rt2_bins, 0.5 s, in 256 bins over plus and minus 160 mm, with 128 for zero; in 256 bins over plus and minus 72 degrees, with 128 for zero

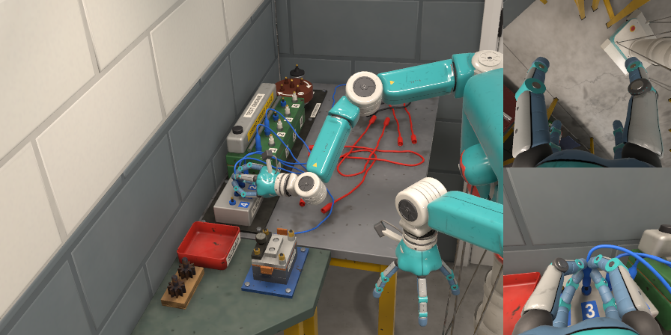R 706 -161 919, 90 -43 -8, -36 -63 -69, 9, tips 0 -8 122, 10 0 122, 0 14 122, -15 0 122. L 328 346 984, -1 -1 -100, -1 -100 1, 126, tips 0 73 123, 73 0 123, 0 -73 123, -73 0 123. Base. Camera 528 1243 1881, 8 -83 -55, -100 -4 -9

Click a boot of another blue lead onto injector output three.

0 128 128 116 128 128 128 255 128 128 128 128 128 128 128 128 128 128 128 128 128 128 128 128 128 128 0 128 128 128 128 128 128 128 128 128 128 128 128 128 128 128
